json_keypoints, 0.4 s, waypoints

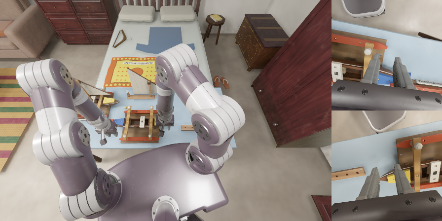R 297 -110 177, 0 1 -100, 31 95 1, 33. L 360 190 158, 0 0 -100, 30 95 0, 30. Base. Head -18 60. Camera 6 -20 907, 47 -16 -87, -31 -95 0
{"right": {"points": [296.9, -110.7, 297.1, 289.0, -135.1, 177.0, 305.3, -84.7, 177.3]}, "left": {"points": [359.1, 190.1, 277.7, 367.0, 213.9, 157.7, 352.0, 166.2, 157.7]}, "base": [0.0, 0.0, 0.000], "head": [-0.315, 1.046]}

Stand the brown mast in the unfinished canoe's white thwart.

{"right": {"points": [283.8, -205.8, 327.7, 276.2, -231.0, 207.7, 291.9, -180.4, 207.8]}, "left": {"points": [360.1, 189.9, 277.3, 367.1, 213.8, 157.3, 351.9, 166.1, 157.3]}}
